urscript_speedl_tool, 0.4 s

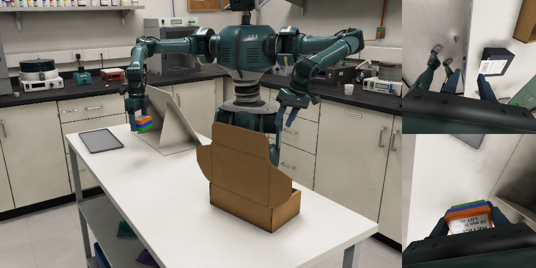R -264 417 1367, 0 100 1, 40 -1 92, 75. L 286 373 1208, -31 94 13, -89 -24 -39, 40. Base. Camera 555, -1 32 95, 100 3 0

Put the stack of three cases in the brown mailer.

speedl(in_tool([0.000, 0.000, 0.000, 0.00, 0.00, 0.00]), a=5) # right
rq_move(96) # right
speedl(in_tool([0.000, 0.000, 0.000, 0.00, 0.00, 0.00]), a=5) # left
rq_move(161) # left
set_base([0.018, 0.042, -0.035])
